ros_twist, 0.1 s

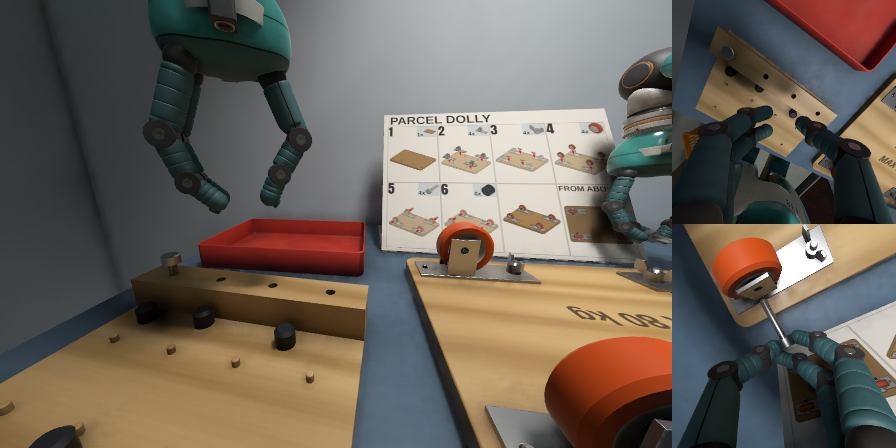R 571 -416 60, -25 0 -97, 40 91 -10, 0, tips 0 -11 145, 12 16 146, -12 -3 142. L 372 115 138, 1 0 -100, 47 -88 0, 24, tips 0 21 146, 12 -20 146, -12 -20 146. Base. Camera 191 12 158, 96 12 -25, 13 -99 0

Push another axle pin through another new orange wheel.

right_twist: {linear: {x: -0.018, y: -0.003, z: -0.007}, angular: {x: 0.02, y: 0.14, z: -0.13}}
right_gripper: {position: 0.000}
right_thumb: {thumb_x: 0.000, thumb_y: 0.000, thumb_z: 0.000}
right_index: {index_x: 0.000, index_y: 0.000, index_z: 0.000}
right_middle: {middle_x: 0.000, middle_y: 0.000, middle_z: 0.000}
left_twist: {linear: {x: 0.000, y: 0.000, z: 0.000}, angular: {x: 0.00, y: 0.00, z: 0.00}}
left_gripper: {position: 0.024}
left_thumb: {thumb_x: 0.000, thumb_y: 0.000, thumb_z: 0.000}
left_index: {index_x: 0.000, index_y: 0.000, index_z: 0.000}
left_middle: {middle_x: 0.000, middle_y: 0.000, middle_z: 0.000}
cmd_vel: {linear: {x: 0.000, y: 0.000}, angular: {z: 0.00}}
